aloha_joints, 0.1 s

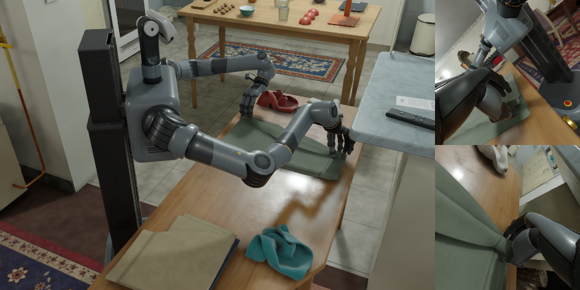R joints 61 34 -51 81 47 -70 12, 726 -83 750, 7 -25 -97, 81 58 -9, 35, tips 17 21 124, 26 72 125, 6 73 124, -15 73 121. L joints 28 63 -17 96 133 -107 -88, 444 250 758, -21 -36 -91, 56 71 -42, 35, tips 17 -21 124, 26 -72 125, 6 -72 125, -15 -73 121. Torso joints 440. Base. Camera 115 -1265 1657, 11 82 -57, 99 -14 -1
[0.490, 1.102, -0.301, 1.683, 2.314, -1.872, -1.539, 0.36, 0.017, -0.021, 0.124, 0.026, -0.072, 0.125, 0.006, -0.072, 0.125, -0.015, -0.073, 0.121, 1.067, 0.594, -0.883, 1.412, 0.813, -1.220, 0.202, 0.36, 0.017, 0.021, 0.124, 0.026, 0.072, 0.125, 0.006, 0.073, 0.124, -0.015, 0.073, 0.121, 0.440, 0.000, 0.000, 0.000]

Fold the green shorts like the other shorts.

[0.509, 1.109, -0.290, 1.667, 2.331, -1.893, -1.526, 0.38, 0.017, -0.020, 0.124, 0.026, -0.073, 0.125, 0.006, -0.073, 0.125, -0.015, -0.073, 0.121, 1.073, 0.600, -0.876, 1.435, 0.816, -1.243, 0.212, 0.38, 0.017, 0.021, 0.124, 0.026, 0.073, 0.125, 0.006, 0.073, 0.124, -0.015, 0.073, 0.121, 0.440, 0.000, 0.000, 0.000]
